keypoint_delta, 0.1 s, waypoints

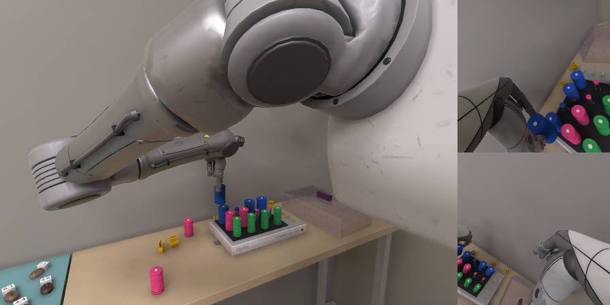R 246 -65 777, 0 100 0, -43 0 90, 104, tips 9 -10 133, 25 112 135, 7 113 135, -11 113 131. L -38 277 777, 0 100 -1, -2 -1 -100, 19, tips 14 -25 134, 17 -73 135, 7 -48 68, -11 -47 60. Base. Camera 466, -1 21 98, 100 2 0

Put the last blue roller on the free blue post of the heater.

R500500500500500500500500500 L523496525500501518499500488t501488497i501512497m500500500r500500500 B500500500
